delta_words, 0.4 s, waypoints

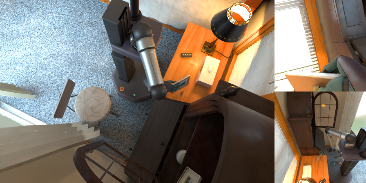R 310 1323 335, 84 45 30, 50 -44 -74, 0, tips 16 38 124, 21 54 125, 5 52 124, -13 49 121, -27 49 109. Camera 1492, 0 98 20, 100 0 0

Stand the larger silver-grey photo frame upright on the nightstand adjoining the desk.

R down 17 tipaway 0t499537479i498478489m500489494r501497498l500500500
